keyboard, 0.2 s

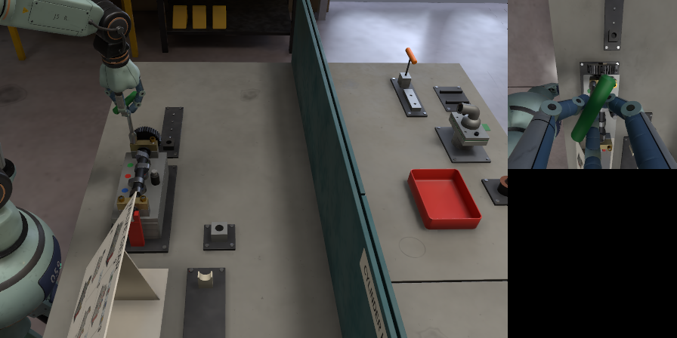R -294 730 996, -1 99 12, 88 6 -47, 4, tips 0 -12 147, 10 6 147, -5 4 146. Base. Camera 977, 2 68 73, 100 -3 0

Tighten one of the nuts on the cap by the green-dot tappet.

> a1 f1 e25 x4
